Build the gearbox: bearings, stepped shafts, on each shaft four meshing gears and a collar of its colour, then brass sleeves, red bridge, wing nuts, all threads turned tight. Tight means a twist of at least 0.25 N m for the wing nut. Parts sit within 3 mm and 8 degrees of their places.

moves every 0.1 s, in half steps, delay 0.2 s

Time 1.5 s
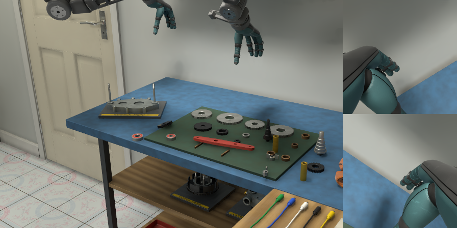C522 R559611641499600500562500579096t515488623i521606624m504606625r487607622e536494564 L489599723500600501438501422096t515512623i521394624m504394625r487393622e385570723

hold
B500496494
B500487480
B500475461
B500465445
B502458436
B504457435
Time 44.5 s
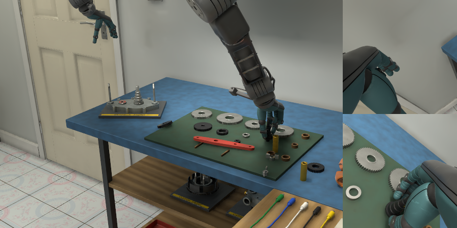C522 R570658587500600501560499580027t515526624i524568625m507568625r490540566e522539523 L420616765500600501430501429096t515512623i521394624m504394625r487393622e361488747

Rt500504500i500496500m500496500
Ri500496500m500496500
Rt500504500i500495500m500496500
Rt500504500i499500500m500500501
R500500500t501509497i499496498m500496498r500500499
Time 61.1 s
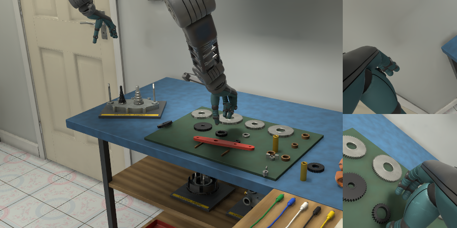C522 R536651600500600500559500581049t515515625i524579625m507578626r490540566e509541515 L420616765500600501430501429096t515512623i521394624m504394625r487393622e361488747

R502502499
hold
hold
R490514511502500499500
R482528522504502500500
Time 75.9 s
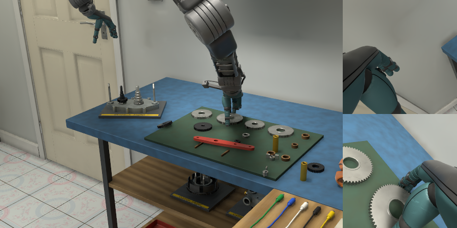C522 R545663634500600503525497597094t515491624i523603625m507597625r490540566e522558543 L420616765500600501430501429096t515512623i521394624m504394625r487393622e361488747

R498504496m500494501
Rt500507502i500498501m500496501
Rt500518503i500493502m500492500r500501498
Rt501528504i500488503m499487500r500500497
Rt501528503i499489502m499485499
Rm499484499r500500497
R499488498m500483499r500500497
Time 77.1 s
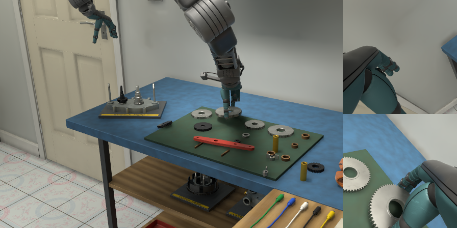C522 R543654634500600502525498597085t515497625i523597627m506596625r490540559e522555539 L420616765500600501430501429096t515512623i521394624m504394625r487393622e361488747

R387442551502494499500
R379454553501496502500
R377456554501496502500r500501499
R380458555500494500500
R379458553500494500500
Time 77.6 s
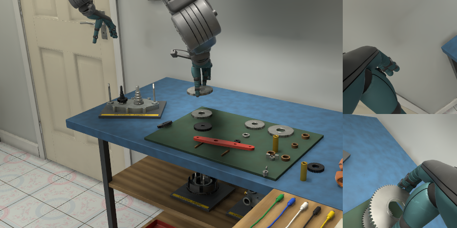C522 R516638646500600502521498598085t515496625i523597627m506595625r490541557e514559535 L420616765500600501430501429096t515512623i521394624m504394625r487393622e361488747

R379458553500496500500r500501499
R379458553500496500500
R377458554500494500500
R377464554501494502500
R375476555501494502500
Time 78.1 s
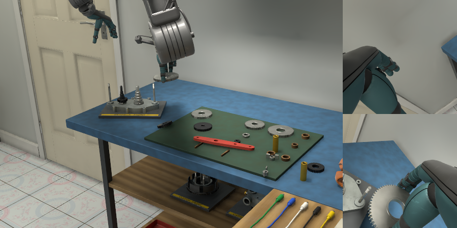C522 R489629658500600502517498598085t515496625i524597627m506595625r490543556e499570544 L420616765500600501430501429096t515512623i521394624m504394625r487393622e361488747

R395506545e441528552
R429544532500496500500
R468568513
R490568502
R498548501
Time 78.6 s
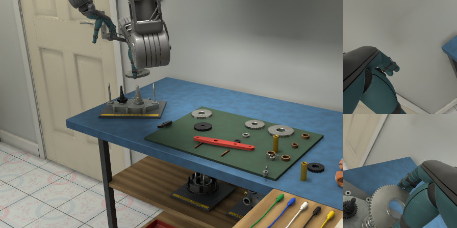C522 R461630671500600502513498599085t515496625i524597627m506595625r490543556e483578557 L420616765500600501430501429096t515512623i521394624m504394625r487393622e361488747

R503522501
R503504501
hold
hold
R502498499503506505500
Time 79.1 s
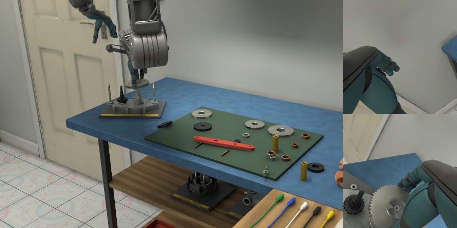C522 R461638671499600503513497599085t515496625i524597627m506595625r490543556e482579558 L420616765500600501430501429096t515512623i521394624m504394625r487393622e361488747

R502500499503510512500
R502500499
R502502499
R501516502
R500534500
R500546500
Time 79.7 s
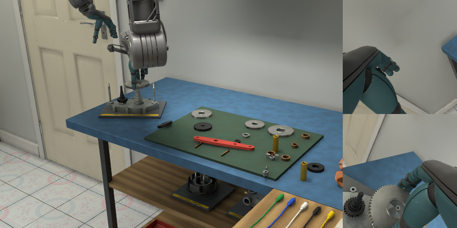C522 R461638671494600504517497598085t515496625i524597627m506595625r490543556e481579557 L420616765500600501430501429096t515512623i521394624m504394625r487393622e361488747

R500544500
R500538500
R501528502
R501522502
R501516502
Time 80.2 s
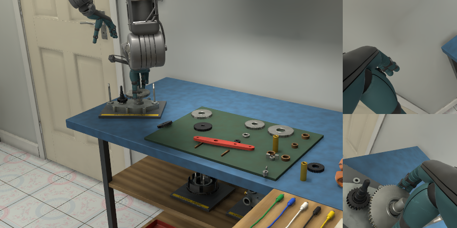C522 R461649671494600504517497598085t515496625i524597627m506595625r490543556e480579558 L420616765500600501430501429096t515512623i521394624m504394625r487393622e361488747

R500516500
R500514500
R500508500
hold
R500498500
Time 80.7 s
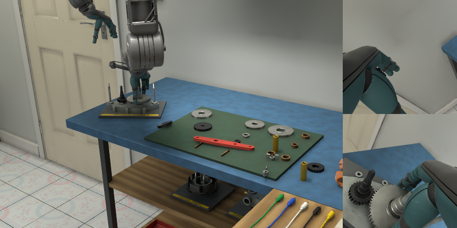C522 R461654671494600504517497599085t515496625i524597627m506595625r490543556e479579560 L420616765500600501430501429096t515512623i521394624m504394625r487393622e361488747

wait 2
R500500500t500512502i499496501m500491500
Rt501500500i500501500m500499500
Rt500498500i500502500m500502500
Rt500497499m500504500
Rm500505500
hold
Rt500498500i500502500m500507500r500499503
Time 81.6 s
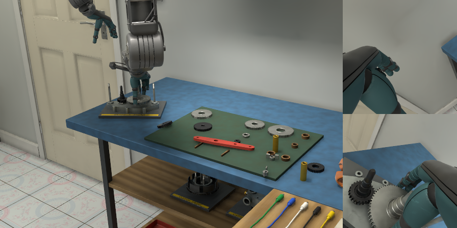C522 R461654671494600504517497598091t515492624i523598627m506598625r490543556e479580560 L420616765500600501430501429096t515512623i521394624m504394625r487393622e361488747

Rt500497499i500505499r500498506
Rt500497499i500505498r500497507
Ri500505499r500499506
Rr500500504
Rt500499500r500500503
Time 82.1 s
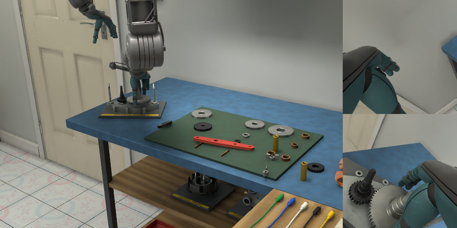C522 R461654671494600504517497598096t515489623i523603625m506606625r490540562e479580560 L420616765500600501430501429096t515512623i521394624m504394625r487393622e361488747

Rt500499500i500501500
hold
hold
hold
hold
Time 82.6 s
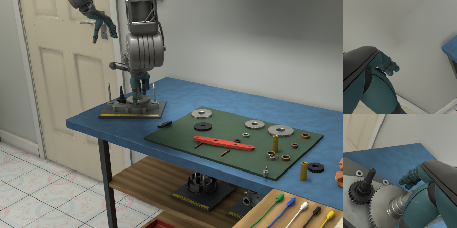C522 R461654671494600504517497599096t515488623i524606624m506606625r490540566e479580560 L420616765500600501430501429096t515512623i521394624m504394625r487393622e361488747

hold
R500484500
R500454500e511496490
R500426500e513494485
R500410500e512496483
R511404495500504500500e508496480
R528404484500512500500e507492472
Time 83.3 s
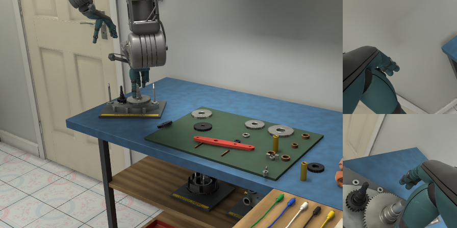C522 R461646671494600504517497598096t515488623i524606624m506606625r490540566e480579558 L420616765500600501430501429096t515512623i521394624m504394625r487393622e361488747

R559428465499518498500
R590464446497524499500
R613498435497526499500
R620516432497526499500
R618522431499526498500
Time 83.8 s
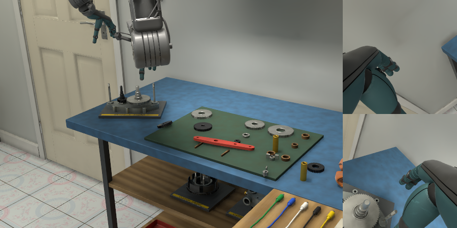C522 R474627663495600504530497595096t515488623i524606624m506606625r490540566e484576549 L420616765500600501430501429096t515512623i521394624m504394625r487393622e361488747

R616522432499526498500e538462444
R618524431498526496500e539462451
R621524434498526496500
R619524433497526499500
R617522434497526499500
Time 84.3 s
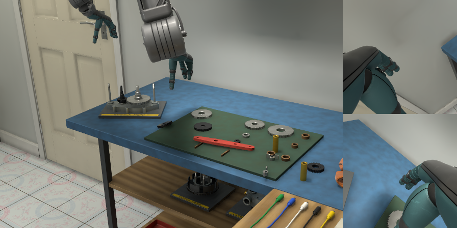C522 R504633646498600504551498586096t515488623i524606624m506606625r490540566e493567534 L420616765500600501430501429096t515512623i521394624m504394625r487393622e361488747

R618524431497526499500
R616524432499526498500
R618524431499526498500
R619522433497526499500e528476489
R619522433497526499500e531480494
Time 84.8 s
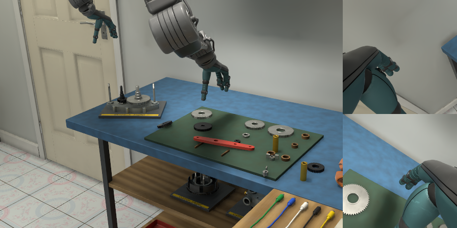C522 R534639628499600503569499572096t515488623i524606624m506606625r490540566e500559526 L420616765500600501430501429096t515512623i521394624m504394625r487393622e361488747

R619522433497526499500e528484498
R616524432497526499500e526490503
R619522433497526499500
R619522433499526498500
R615524434499526498500
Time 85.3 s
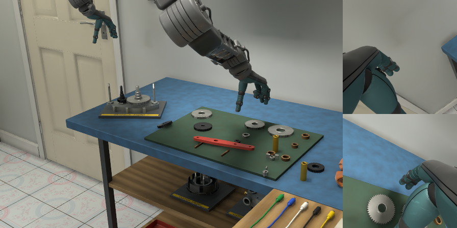C522 R564645611499600501583500555096t515488623i524606624m506606625r490540566e507554525 L420616765500600501430501429096t515512623i521394624m504394625r487393622e361488747

R594532446497522499500
R560542467497514499500
R524538486499508498500
R505522496
hold
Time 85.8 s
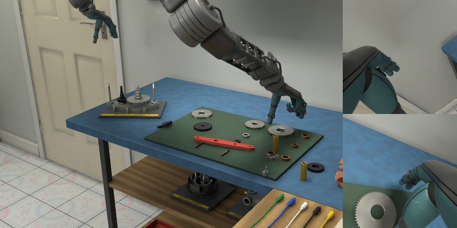C522 R587653598500600500592500540096t515488623i524606624m506606625r490540566e513556530 L420616765500600501430501429096t515512623i521394624m504394625r487393622e361488747

R502500499
hold
R496504502t500504501i500496501m500496500
R493514512t500506502i500494502m500497500
R486528522502500499500t500503501i500497501m500497500
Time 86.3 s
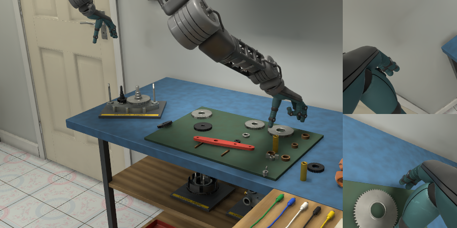C522 R587654598500600500592500539096t515488623i524606624m506606625r490540566e512557532 L420616765500600501430501429096t515512623i521394624m504394625r487393622e361488747

R485534525
R490532516m500499500
R496528506
R499526503
R498518501
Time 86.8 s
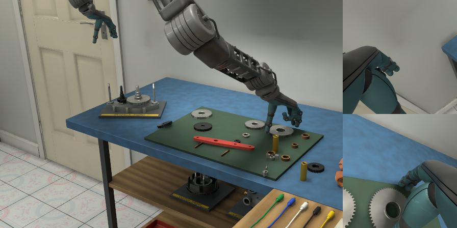C522 R584661602501600501592499539095t515492624i524602626m506602625r490540566e510562537 L420616765500600501430501429096t515512623i521394624m504394625r487393622e361488747

hold
hold
hold
Rt500505500i500496500m500495500
hold
Rt500505500i500496500m500494500
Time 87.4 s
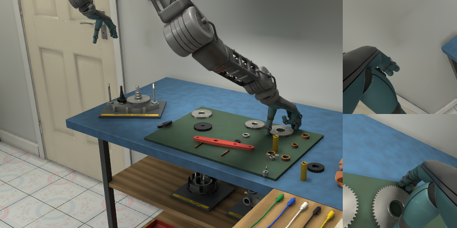C522 R584664602501600501592498539095t515492624i524602626m506601625r490540566e509564539 L420616765500600501430501429096t515512623i521394624m504394625r487393622e361488747

Rt500505500i500496499m500494500
Rt500506501i500496500m500494501
Rt500507501i500496500m500494501
Ri500494500m500494500
Ri500495500
Rt501500500i500501500
Rm500494500
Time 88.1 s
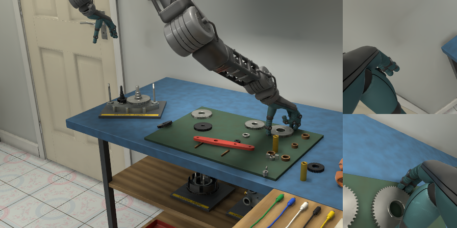C522 R584663603501600501592499539082t514498624i523593625m506597625r490540566e509564539 L420616765500600501430501429096t515512623i521394624m504394625r487393622e361488747

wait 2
Rt500505501i500498501m500498501
Rt501516501i500492500m500493500r500500498
Rt501527500i499488500m500488499r500500497
R496504497t501529500i499487500m500486499
Rt502529499i499487500m500486499r500500497
Rr500500497
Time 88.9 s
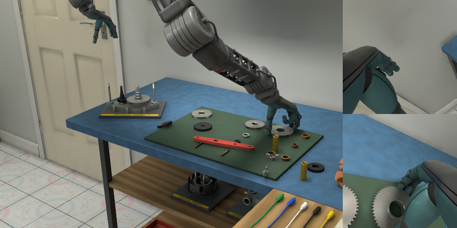C522 R584663603501600501592499539077t515499625i524591625m506591625r490540564e509564539 L420616765500600501430501429096t515512623i521394624m504394625r487393622e361488747

hold
Rr500500497
hold
R497498499r500501497
R496472500500498500500
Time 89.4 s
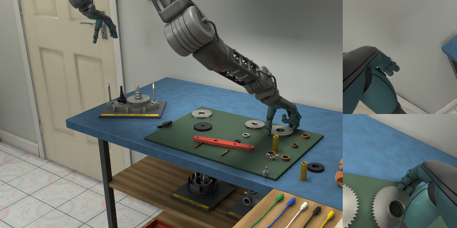C522 R584663602501600501592499539076t515500625i524591625m506591625r490540559e509564539 L420616765500600501430501429096t515512623i521394624m504394625r487393622e361488747

R489444505500494500500e510468460
R462426522502486499500t501528499i499486500r500501499e504460447
R426428544500478500500
R393448560500474500500
R387462565500472500500r499501499
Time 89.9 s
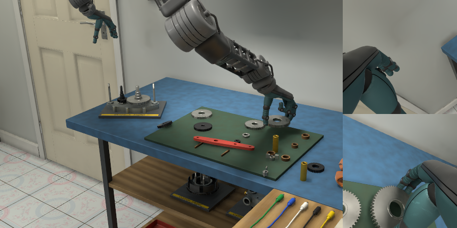C522 R579653605501600501589499545075t515500625i524591625m506591625r490542557e510559533 L420616765500600501430501429096t515512623i521394624m504394625r487393622e361488747

R384470564501474502500
R384472564501474502500
R384474564500472500500
R385474566500472500500e484510503
R385472566500472500500e486514509
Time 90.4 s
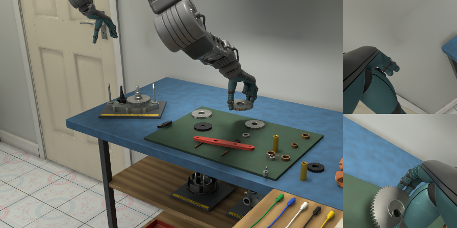C522 R550644621501600501577499564075t515500625i524591625m506591625r489543556e503558527 L420616765500600501430501429096t515512623i521394624m504394625r487393622e361488747

R387472565501474502500e484518512
R386472563501474502500e478522519
R384472564501474502500e476526525
R385472566500472500500e477530531
R385472566500472500500e477532535
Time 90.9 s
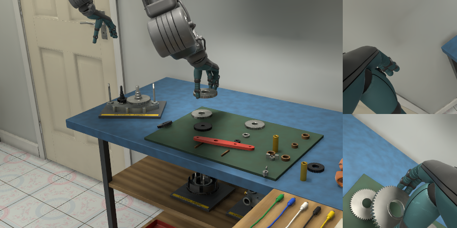C522 R521637637500600501560499580075t515500625i524591625m506591625r489543556e498562529 L420616765500600501430501429096t515512623i521394624m504394625r487393622e361488747

R385472566501472502500e475532541
R384472564501474502500e470534545
R384472564501474502500e469534550
R384472564500474500500e468534557
R384476564500472500500
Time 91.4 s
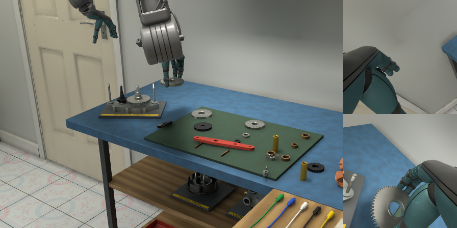C522 R492631653500600502539499592075t515500625i524591625m506591625r489543556e492570539 L420616765500600501430501429096t515512623i521394624m504394625r487393622e361488747

R386482563501472502500
R400510556501474502500
R421538544500478500500
R456556523500486500500
R484552508
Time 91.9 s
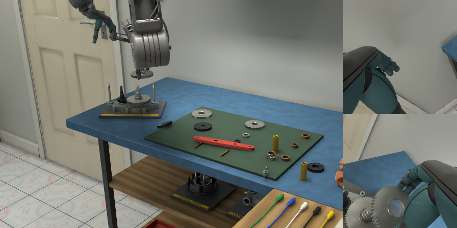C522 R465629669500600502517498599075t515500625i524591625m506591625r489543556e483578554 L420616765500600501430501429096t515512623i521394624m504394625r487393622e361488747

R500534500
hold
hold
R502498499
Rt500527499
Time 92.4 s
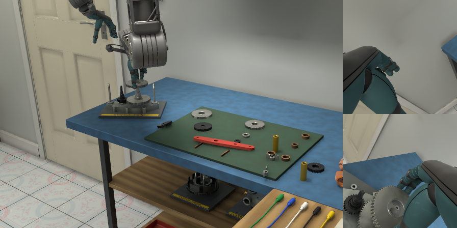C522 R460638671500600502513498599075t515500625i524591625m506591625r489543556e481579558 L420616765500600501430501429096t515512623i521394624m504394625r487393622e361488747

hold
hold
R501500502499500498500
R503502501500500496500
hold
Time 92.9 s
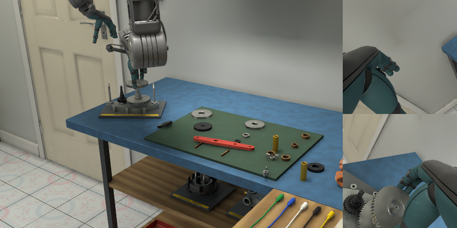C522 R461638671500600502513498599075t514500625i524591625m506591625r489543556e481579558 L420616765500600501430501429096t515512623i521394624m504394625r487393622e361488747

R500502500
R500518500
R498538501
R500546500
R500542500
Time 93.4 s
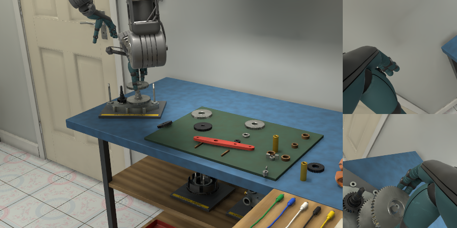C522 R461641671502600502513498599075t514500625i524591625m506591625r489543556e480579558 L420616765500600501430501429096t515512623i521394624m504394625r487393622e361488747

R501530502
R500522500
R500518500
R500518500
hold
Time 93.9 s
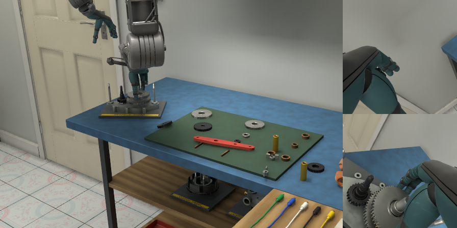C522 R461650671502600502513498599075t514500625i524591625m506591625r489543556e479579560 L420616765500600501430501429096t515512623i521394624m504394625r487393622e361488747

hold
hold
R500500500t501521500i499489501m500489499
Rt500507501i500496501m500496500
Rt500499500i500501500m500501500
Rt500497500i500503500m500503500
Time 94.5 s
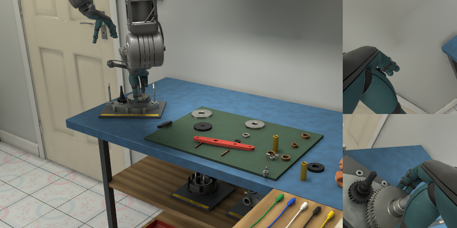C522 R461652671501600502513498599076t514500625i524591625m506591625r489543556e479580561 L420616765500600501430501429096t515512623i521394624m504394625r487393622e361488747

Rt500496500i500505500m500505500
Rt501492499i500510500m500511500r500498504
Rt501494500i500507500m500509500r501497506
Rt501498500m500505500r501498508
hold
Rr500500504
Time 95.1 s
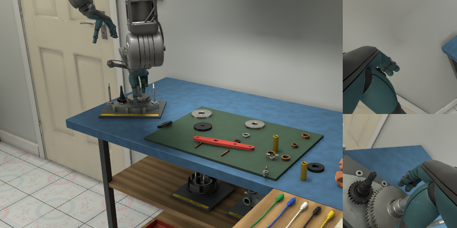C522 R461652671501600502513498599096t515491624i524602625m506601625r489541559e479580561 L420616765500600501430501429096t515512623i521394624m504394625r487393622e361488747

R500496500
R500472500r500500502e511498495
R500444500
R501420502
R500410500
